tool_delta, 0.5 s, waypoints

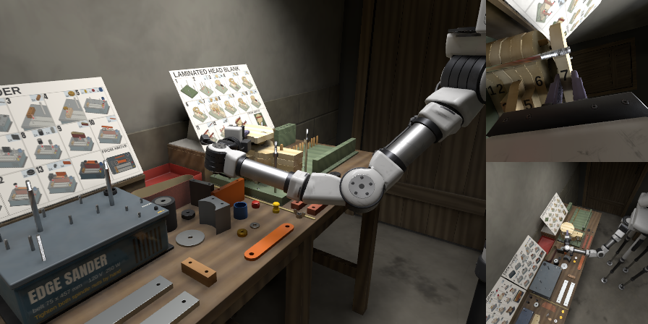R 2 276 1033, 34 0 94, 0 -100 0, 18. Base. Camera 1248, -1 33 94, 100 2 0

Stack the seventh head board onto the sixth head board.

R501494500499500500483 B500500500
